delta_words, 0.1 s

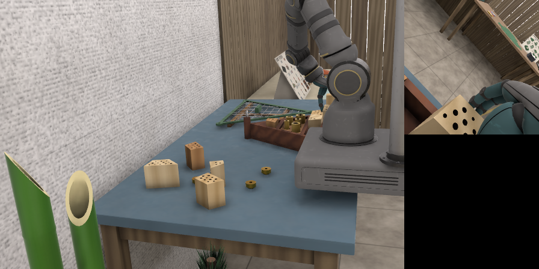R 404 356 1389, 0 100 0, 94 0 -34, 41, tips 13 13 104, 20 67 105, 5 67 105. Base. Camera 491, -2 28 96, 100 8 0

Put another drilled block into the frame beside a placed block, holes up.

R left 2 near 3 tipaway 0 close 15t501522495i499487498m500488497 B500500500
